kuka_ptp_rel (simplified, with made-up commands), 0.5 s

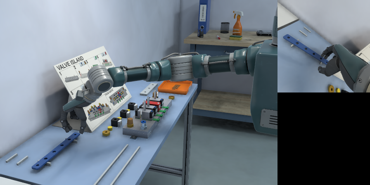R joints 77 5 -80 64 44 -69 57, 690 106 71, 1 1 -100, 100 10 1, 37, tips 15 21 124, 24 73 125, 6 73 125, -10 40 66, -22 39 60. Torso joints 632. Base. Camera 51 859 556, 42 -84 -34, -89 -45 -1

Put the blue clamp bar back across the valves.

PTP_REL {A1 1.85, A2 -14.44, A3 -3.67, A4 -23.90, A5 5.02, A6 8.30, A7 -5.38}
GRIP(37.6)
